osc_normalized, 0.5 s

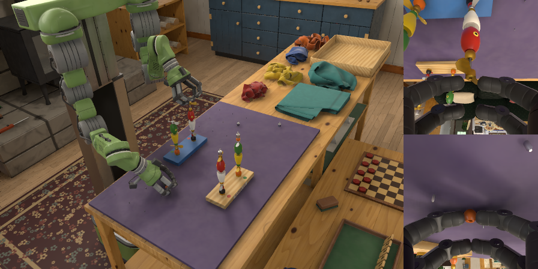R 497 -193 824, 36 52 -78, -82 57 0, 10, tips 18 -13 130, 18 13 130, -18 7 130, -18 -7 130. L 423 63 1027, 63 -5 -78, 7 100 0, 13, tips 18 15 131, 18 -15 131, -18 -14 130, -18 14 130. Base. Camera 1180 -847 1679, -52 64 -57, 81 59 -7

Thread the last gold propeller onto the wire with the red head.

[0.000, 0.000, 0.000, 0.000, 0.000, 0.000, 0.90, 0.000, 0.000, 0.000, 0.000, 0.000, 0.000, 0.000, 0.000, 0.000, 0.000, 0.000, 0.000, -0.001, -0.006, 0.033, 0.000, 0.000, 0.000, 0.95, 0.000, -0.034, -0.003, 0.000, 0.034, 0.001, 0.000, 0.032, 0.007, 0.000, -0.032, 0.007, 0.000, 0.000, 0.000]
